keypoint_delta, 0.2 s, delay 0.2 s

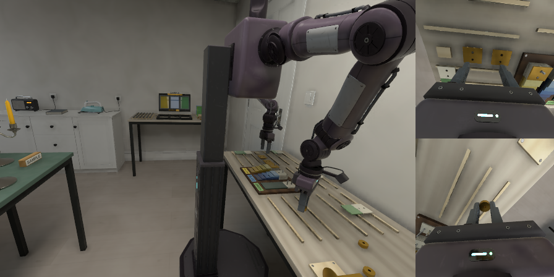R 347 395 559, 0 100 0, -67 0 -74, 23. L 391 402 1154, 0 100 0, 16 0 -99, 69. Base. Camera 478, 1 28 96, 100 -4 0

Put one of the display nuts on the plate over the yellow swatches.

R527500599487499497513499504 L499529538 B500500500
